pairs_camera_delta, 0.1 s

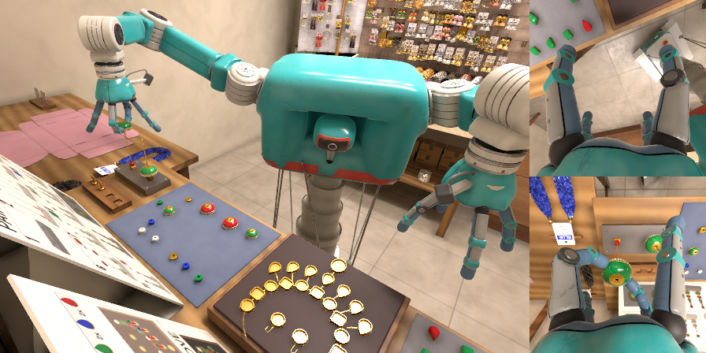R -347 -117 737, -3 85 53, 9 53 -85, 34, tips 0 -24 111, 81 0 120, 0 23 111, -81 0 120. L 291 90 460, -3 85 53, -97 -16 20, 126, tips 0 73 123, 73 0 123, 0 -73 123, -73 0 123. Base. Camera 431, 3 -85 -53

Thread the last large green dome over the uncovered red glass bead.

R: position x=+0 y=+5 z=+3 grip=-15 thumb thumb_x=+0 thumb_y=+3 thumb_z=-2 index index_x=+4 index_y=+0 index_z=-3 middle middle_x=+0 middle_y=-6 middle_z=-2 ring ring_x=-4 ring_y=+0 ring_z=-3 | L: position x=+0 y=+0 z=+0 | base forward=+0 left=+0 turn_left=+0.0
